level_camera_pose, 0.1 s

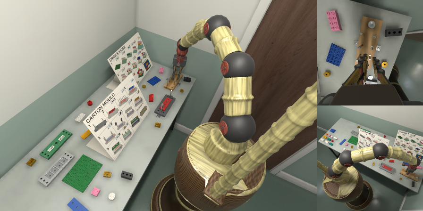R 233 907 1088, 0 100 -1, 98 0 -20, 16. Base. Camera 993, 8 75 65, 99 -11 0
R558727522500600499598500480016 B500500500

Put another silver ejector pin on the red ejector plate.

R558727522500600500598500480016
